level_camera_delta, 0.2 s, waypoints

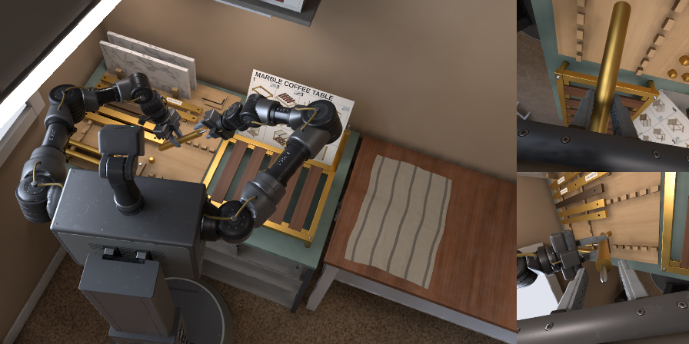R -111 1508 1005, -60 77 22, 74 64 -21, 46. L -207 1630 1040, 40 91 -14, 35 0 94, 25. Base. Camera 1849, 5 87 49, 100 -5 0

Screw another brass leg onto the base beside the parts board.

R482525508500500501500 L500500500500500500475
